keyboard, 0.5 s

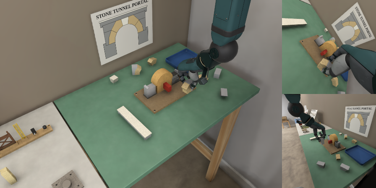R 149 557 635, 12 99 12, -70 0 71, 10, tips 15 29 124, 15 64 126, 7 44 69. Base. Camera 655, -4 69 73, 100 5 0

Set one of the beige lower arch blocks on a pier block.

> a34 r33 w96 e3 j1 x10
